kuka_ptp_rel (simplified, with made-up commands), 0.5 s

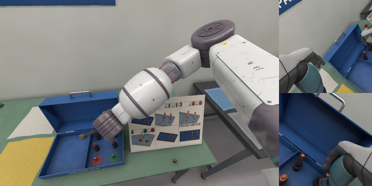R joints 121 17 -121 128 -140 77 -61, 532 90 103, 2 1 -100, 99 11 2, 29, tips 21 34 153, 30 81 154, 5 85 154. L joints 79 110 -52 125 108 -52 -10, 487 496 357, 1 1 -100, -90 44 -1, 119, tips 22 14 152, 30 -130 154, 6 -130 154. Torso joints 479. Base. Head -10 42. Camera 199 -14 649, 73 -13 -67, -17 -98 0

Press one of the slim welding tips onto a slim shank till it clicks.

R: PTP_REL {A1 1.43, A2 0.47, A3 1.25, A4 0.94, A5 1.99, A6 0.50, A7 -0.50}
R: GRIP(30.2)
R: SET_thumb({thumb_x 0.0, thumb_y -1.0, thumb_z 0.1})
R: SET_index({index_x 0.2, index_y 0.9, index_z 0.4})
R: SET_middle({middle_x 0.8, middle_y -1.1, middle_z 0.5})
